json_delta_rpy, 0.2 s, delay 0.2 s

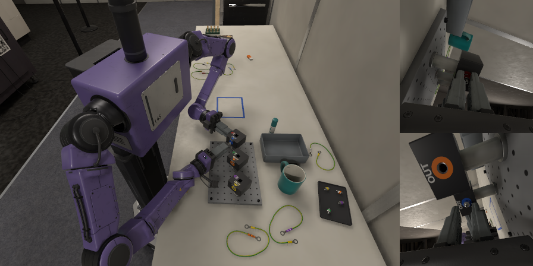R 303 90 82, 37 93 0, -13 5 -99, 21. L 288 181 82, 93 -37 1, 5 13 99, 11. Base. Camera 476 -423 756, -33 60 -73, 89 45 -3

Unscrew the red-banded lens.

{"left": {"position": {"x": 0.0, "y": 0.0, "z": 0.1}, "rotation": {"roll": 0.0, "pitch": 0.3, "yaw": -0.1}, "grip": 0.28}}
